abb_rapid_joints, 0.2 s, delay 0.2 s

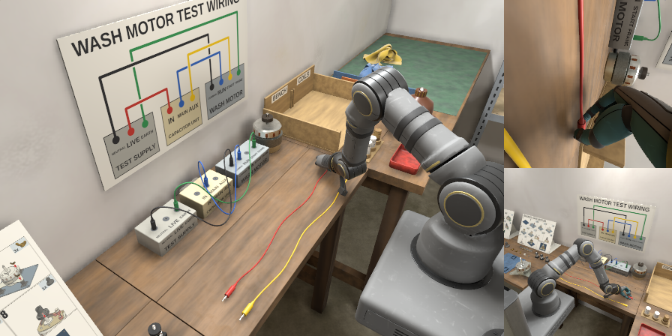R joints 19 61 -18 106 7 -43 -46, 461 -346 9, 4 -77 -64, 100 2 3, 6, tips 11 27 104, 13 53 105, 5 37 63. Torso joints 596. Base. Camera 109 621 742, 46 -66 -60, -83 -56 0
MoveAbsJ [19.0,60.7,-18.3,105.6,7.5,-42.6,-46.2], vmax, fine, tool0;
g_MoveTo 5.6;
Set_thumb [11.5,26.7,104.4];
Set_index [12.9,53.4,105.2];
Set_middle [5.4,36.5,62.8];
Set_torso [595.6];
Set_base [0.0,0.0,0.0];

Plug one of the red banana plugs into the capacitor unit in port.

MoveAbsJ [19.0,60.7,-18.3,105.6,7.4,-42.6,-46.2], vmax, fine, tool0;
g_MoveTo 0.0;
Set_thumb [12.6,31.5,104.5];
Set_index [13.9,46.7,105.5];
Set_middle [5.3,36.5,63.0];
